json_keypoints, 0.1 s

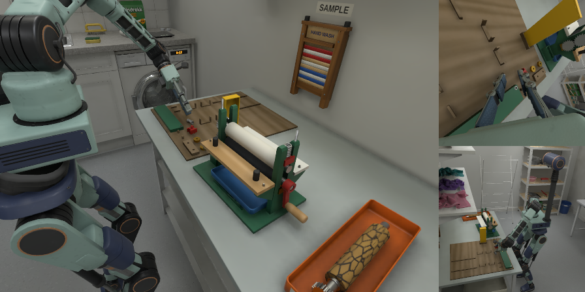R 458 242 77, 18 -68 -71, -18 -74 65, 34. Base. Camera 121 -639 519, 41 72 -56, 88 -48 1
{"arm": {"points": [436.4, 322.8, 162.8, 463.1, 261.3, 59.7, 453.2, 221.8, 94.8]}, "base": [0.0, 0.0, 0.000]}

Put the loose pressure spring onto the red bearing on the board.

{"arm": {"points": [437.0, 327.2, 155.5, 475.4, 264.0, 57.2, 445.4, 227.9, 83.4]}, "base": [-0.1, 0.0, 0.000]}
